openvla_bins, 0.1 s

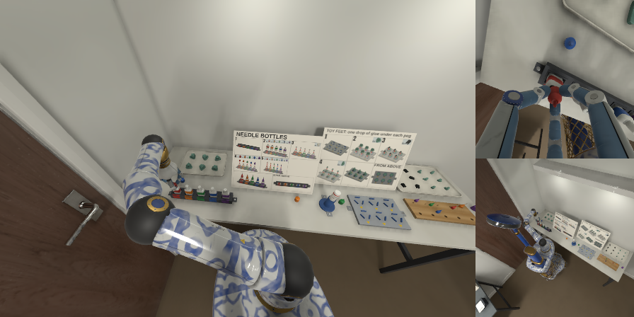R -304 124 757, 0 69 72, 99 11 -11, 17, tips 0 -16 146, 15 8 146, -14 9 146. Base. Camera 1507, 0 -69 -73

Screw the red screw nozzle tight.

129 128 128 128 155 155 4 128 128 128 128 128 128 128 128 128 128 128 128
